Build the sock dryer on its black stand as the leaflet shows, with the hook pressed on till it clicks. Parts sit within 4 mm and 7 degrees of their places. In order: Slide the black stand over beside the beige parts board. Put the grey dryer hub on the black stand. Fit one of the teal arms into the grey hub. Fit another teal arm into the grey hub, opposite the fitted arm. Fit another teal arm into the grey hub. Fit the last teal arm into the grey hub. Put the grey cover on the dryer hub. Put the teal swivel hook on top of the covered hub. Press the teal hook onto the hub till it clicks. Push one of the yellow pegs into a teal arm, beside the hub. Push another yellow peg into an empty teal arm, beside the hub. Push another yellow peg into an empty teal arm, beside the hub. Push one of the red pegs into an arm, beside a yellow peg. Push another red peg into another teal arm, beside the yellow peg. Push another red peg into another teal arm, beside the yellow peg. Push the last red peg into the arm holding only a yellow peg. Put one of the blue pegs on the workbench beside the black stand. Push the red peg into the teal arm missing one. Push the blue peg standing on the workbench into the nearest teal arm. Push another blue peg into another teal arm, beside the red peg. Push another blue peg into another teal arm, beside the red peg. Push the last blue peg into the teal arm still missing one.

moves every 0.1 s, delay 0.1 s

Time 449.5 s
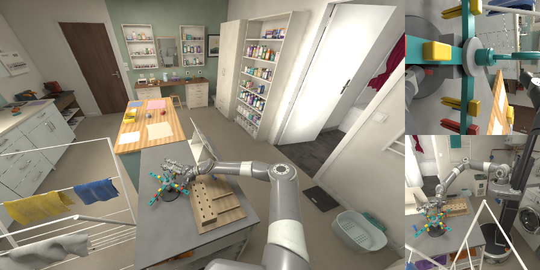C536 R449690392409542501459412525139t500418676i530625657m500580678r470625657e586619340

R501502498499500500500
Rt500492498
Rt500492498
hold
R502502498499498501500
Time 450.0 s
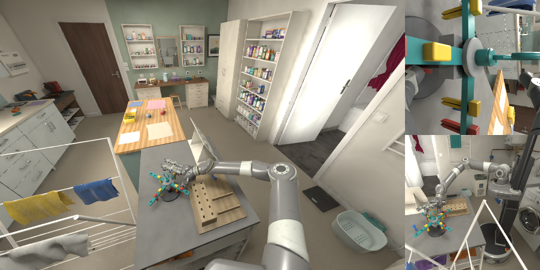C536 R449690392409542501459412526140t500418676i530625657m500580678r470625657e586619340

R505502496499495503500
R507500496498493506500
R507498498498492507500
R506496500498492508500
R506495501497491509500t500496499
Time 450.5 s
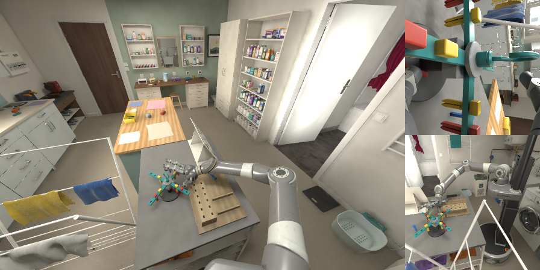C536 R452688390406532489466409523145t500412675i530625657m500580678r470625657e587627340

R508495502499490509500t500499500
R509495503501489508500t500504501
R510496503503488507500t500506502
R510497503503488507500
R509497502503489505500
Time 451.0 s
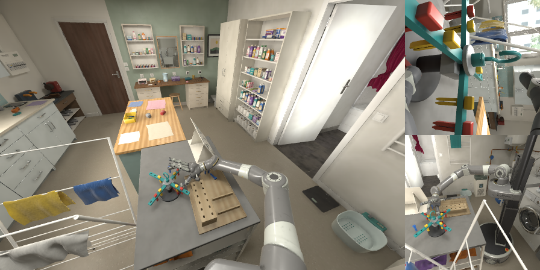C536 R458686391407519469475404514142t500415676i530625657m500580678r470625657e581636342

R508497501505489504500t500502500
R508497499507490503500
R506498496509491501500
R505499495510492501500
R505500494510493503500
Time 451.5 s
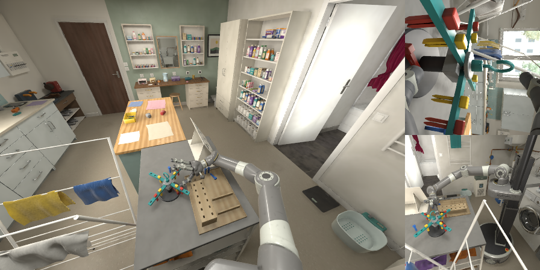C536 R462685390412521456479402496140t500417676i530625657m500580678r470625657e575636344

R503502493510493502500
R501504492510493499500
R499505490510493496500
R497507490510493495500
R497506491510493495500
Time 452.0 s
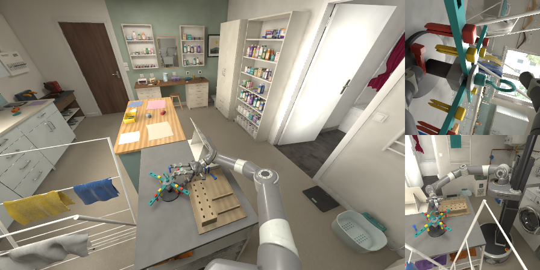C536 R462687385419532450479406474140t500417676i530625657m500580678r470625657e574632345

R497506490510494496500
R497506491508495497500
R498506493504496498500
R497505495502497499500
R496505496501498499500
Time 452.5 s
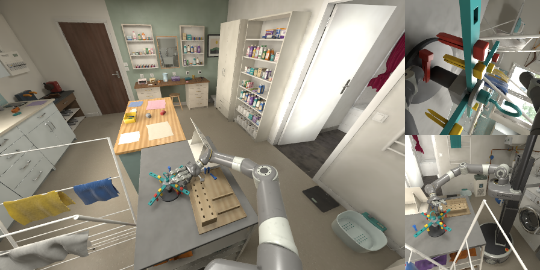C536 R461691381426542448477411461140t500417676i530625657m500580678r470625657e572628346

R496505495501498498500
R497505495501498498500
R498503497
hold
hold
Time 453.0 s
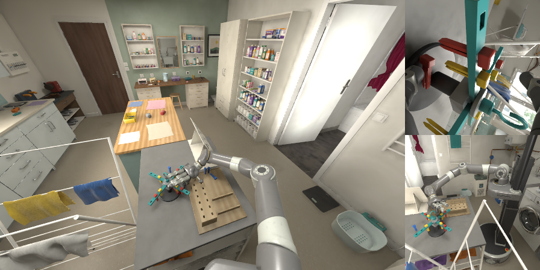C536 R459693379428544446476412459140t500417676i530625657m500580678r470625657e570628346

R495499500
R491499499500499500500
R490500497500499501500
R492500496
R494499494499500501500
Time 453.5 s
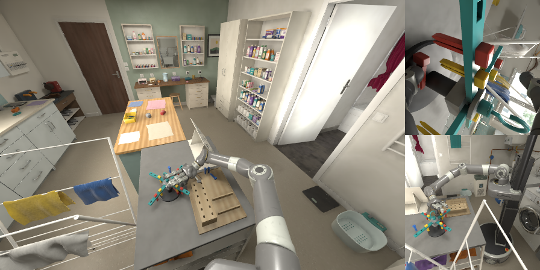C536 R455693378428543446478411459140t500417676i530625657m500580678r470625657e568629347

R495499493499500502500
R495500494499500503500
R495500494498500503500
R495500495497500503500
R495500496497500503500
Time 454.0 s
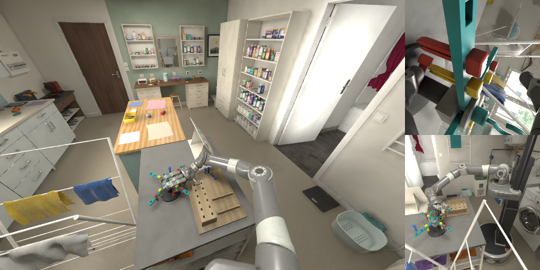C536 R452693375426538444482409462140t500417676i530625657m500580678r470625657e568632347

hold
R499500499
hold
hold
hold
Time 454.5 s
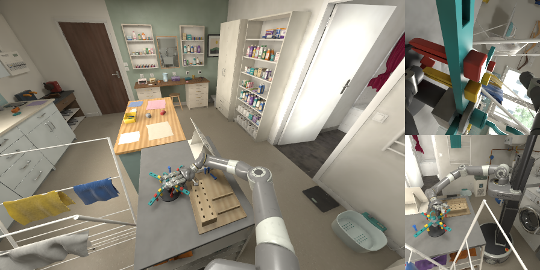C536 R452693374426536444483408464140t500417676i530625657m500580678r470625657e568633347

hold
Re497489501
Re492480503
Re490478503
R500500500
hold
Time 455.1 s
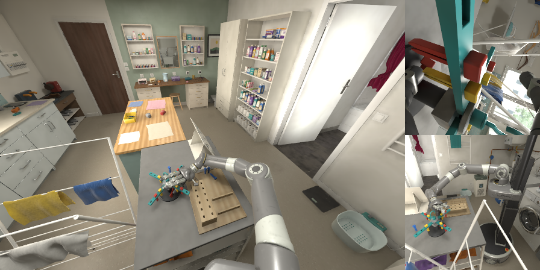C536 R452692374426536444483408464140t500417676i530625657m500580678r470625657e564625348

hold
hold
hold
hold
hold
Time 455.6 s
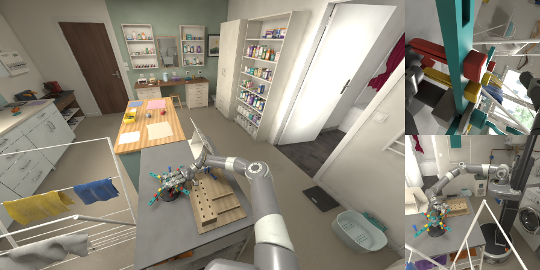C536 R452692374426536444483408464140t500417676i530625657m500580678r470625657e564625348

hold
R505499504
R511498508501501499500
R513496510502501499500
R512494509501501499500
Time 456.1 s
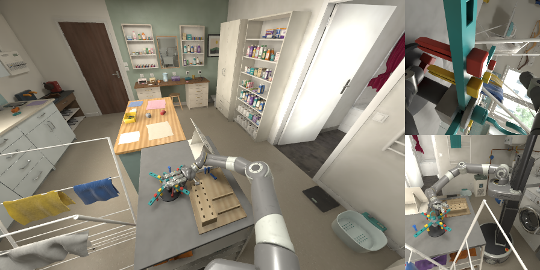C536 R455691377425538445482409462140t500417676i530625657m500580678r470625657e566624348

R513490511500502499500
R514485513499503500500e472445501
R514481513499503500500e464437501
R513475517500505499500e480448495
R511472511503508494500
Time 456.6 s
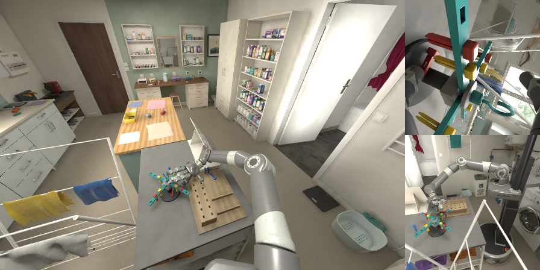C536 R462685383423538448479409464140t500417676i530625657m500580678r470625657e560605347

R510472504506509488500
R507469501507510484500
R503469499505511483500
R502470499504510483500
R502472498503511484500
